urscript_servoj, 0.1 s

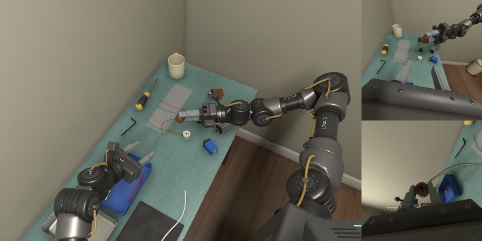R joints 56 91 -88 123 26 3 -30, 515 -392 210, 85 53 -3, 9 -20 -98, 31. L joints 86 3 -76 72 -44 21 -113, 554 -201 239, -13 -89 -44, -99 15 -2, 52. Torso joints 663. Camera 256 94 1033, 26 -48 -84, -88 -48 0
servoj([0.9751, 1.5826, -1.5442, 2.1522, 0.4501, 0.0537, -0.5160]) # right
rq_move(183) # right
servoj([1.4987, 0.0446, -1.3251, 1.2525, -0.7725, 0.3734, -1.9647]) # left
rq_move(135) # left
set_torso([0.663])

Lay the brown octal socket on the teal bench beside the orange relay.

servoj([0.9855, 1.6446, -1.5141, 2.0907, 0.3495, 0.1740, -0.6078]) # right
rq_move(255) # right
servoj([1.4993, 0.0707, -1.3223, 1.2720, -0.7802, 0.3859, -1.9662]) # left
